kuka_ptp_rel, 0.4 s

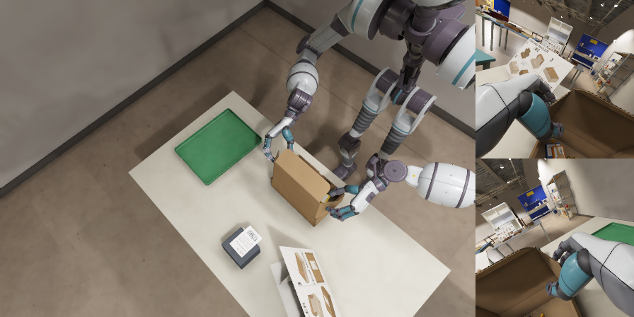R joints 9 34 -19 131 4 -53 98, 587 -132 971, 48 68 -55, 82 -57 0, 43, tips 21 26 153, 33 91 152, 6 89 155. L joints 56 65 -78 132 -10 -53 150, 586 146 976, 46 -68 -57, -83 -55 -1, 45, tips 21 -27 153, 29 -92 154, 6 -91 154. Torso joints 539. Base. Camera 1093 352 2291, -25 -41 -88, -74 67 -10

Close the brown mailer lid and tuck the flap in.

R: PTP_REL {A1 4.75, A2 14.90, A3 -0.59, A4 -8.59, A5 38.09, A6 17.05, A7 -26.19}
R: GRIP(42.5)
R: SET_index({index_x -2.8, index_y -0.6, index_z 1.9})
L: PTP_REL {A1 9.49, A2 6.69, A3 -6.38, A4 -9.36, A5 11.58, A6 32.37, A7 -13.92}
L: GRIP(43.0)
L: SET_index({index_x 0.8, index_y 1.2, index_z -0.5})
L: SET_middle({middle_x 0.0, middle_y 1.3, middle_z -0.1})
